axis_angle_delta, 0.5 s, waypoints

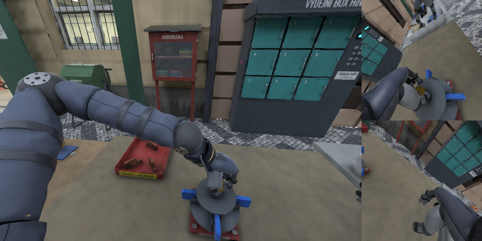R 448 -333 1011, 0 0 -100, 99 17 0, 52, tips 15 13 124, 24 80 126, 7 80 125, -10 40 66, -21 39 59. L 424 8 968, 0 -1 -100, -60 80 0, 6, tips 21 -32 122, 19 -61 124, 7 -45 63, -10 -43 55, -22 -42 50. Base. Camera 132 27 1343, 83 30 -48, 34 -94 0

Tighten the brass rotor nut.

right position: 0.2 0.2 -0.1; rotation: -0.71 0.71 -0.02 0.2; gripper: 5.2; thumb: -0.1 0.0 0.0; index: 0.0 0.0 0.0; middle: 0.0 0.1 0.0; ring: 0.0 0.1 0.0; little: 0.0 0.0 0.0
left position: 1.1 0.9 0.0; rotation: 0.05 0.00 -1.00 13.9; gripper: 0.0; thumb: -0.1 -2.4 -1.0; index: 0.3 3.0 -1.5; middle: 0.0 0.0 0.0; ring: 0.0 0.0 0.0; little: 0.0 0.0 0.0
